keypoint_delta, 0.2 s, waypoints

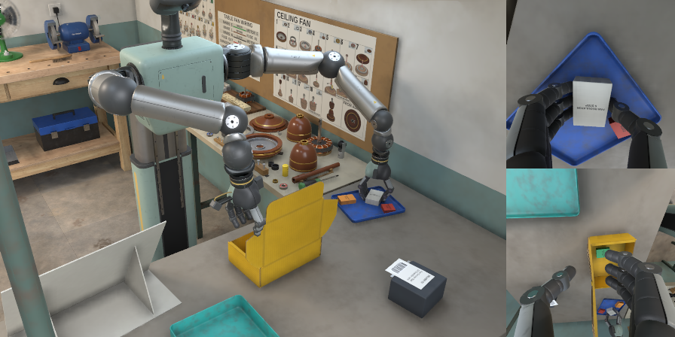R -13 784 1105, 12 98 13, -60 -3 80, 44, tips 0 -32 145, 23 30 146, 0 30 147, -23 30 146. L 455 1012 1610, -1 100 -1, 89 0 -46, 46, tips 0 32 145, 23 -31 146, 0 -31 147, -23 -31 147. Base. Camera 1834, 0 48 87, 100 0 0

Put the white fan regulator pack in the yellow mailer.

R500500500497500504503500497t500500500i500500500m500500500r500500500 L500500500486500507514500493t500484496i500509498m500509498r500509498 B500500500
